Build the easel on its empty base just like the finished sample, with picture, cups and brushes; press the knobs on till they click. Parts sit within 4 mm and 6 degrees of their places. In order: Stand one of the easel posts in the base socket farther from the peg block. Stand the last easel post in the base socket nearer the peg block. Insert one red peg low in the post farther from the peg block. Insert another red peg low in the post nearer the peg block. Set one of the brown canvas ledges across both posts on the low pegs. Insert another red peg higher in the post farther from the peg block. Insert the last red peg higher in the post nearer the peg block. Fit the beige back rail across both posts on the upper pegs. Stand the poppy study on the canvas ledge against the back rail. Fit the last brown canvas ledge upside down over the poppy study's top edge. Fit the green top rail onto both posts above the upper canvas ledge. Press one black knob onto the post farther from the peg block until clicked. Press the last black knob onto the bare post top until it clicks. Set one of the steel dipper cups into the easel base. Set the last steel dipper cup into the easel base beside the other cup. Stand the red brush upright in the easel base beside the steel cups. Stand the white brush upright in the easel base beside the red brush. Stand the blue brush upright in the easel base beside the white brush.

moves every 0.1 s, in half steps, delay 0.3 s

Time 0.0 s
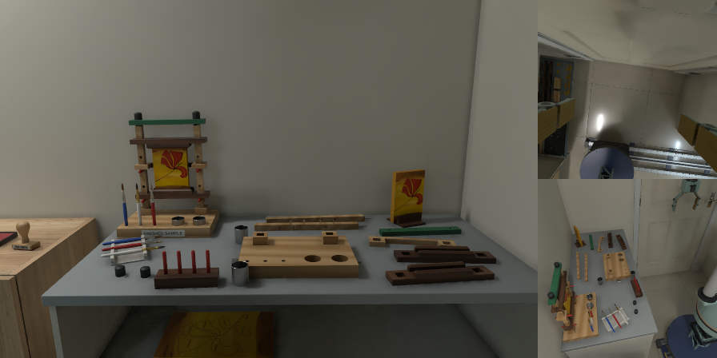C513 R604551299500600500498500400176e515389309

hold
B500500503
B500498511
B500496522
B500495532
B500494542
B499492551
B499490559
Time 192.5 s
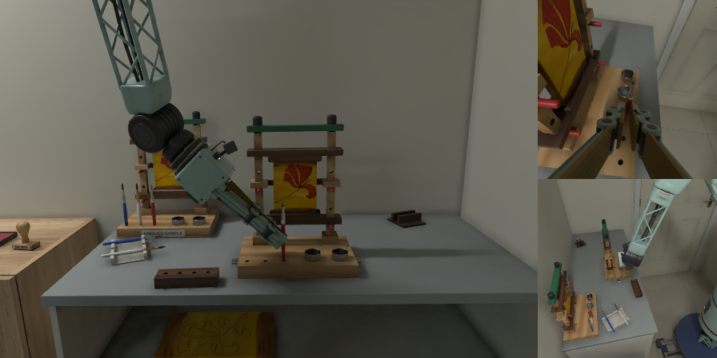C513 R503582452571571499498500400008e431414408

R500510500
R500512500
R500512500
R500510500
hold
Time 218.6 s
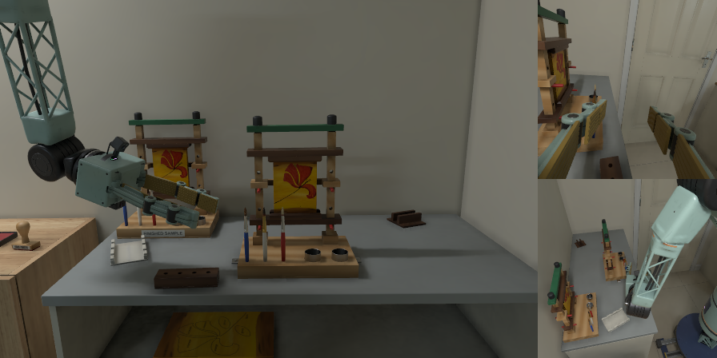C513 R465561439592528474472500404080e391425423

done
